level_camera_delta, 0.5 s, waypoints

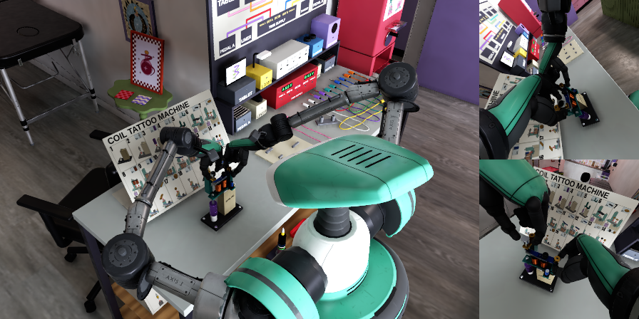R -29 890 992, -30 90 -31, -77 -4 64, 3, tips 15 35 124, 16 60 125, 6 45 63, -10 43 56, -22 42 51. L -80 841 935, 3 100 2, -58 4 -81, 11, tips 15 -28 124, 15 -67 125, 6 -42 72, -10 -41 63, -22 -40 57. Base. Camera 1950, 0 65 76, 100 0 0

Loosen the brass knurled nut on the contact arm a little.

R501499500500500500497t502518493i503480492m500500500r500500500l500500500 L498501503499502501498t500500501i500502501m500498502r500501503l501501502 B500500500
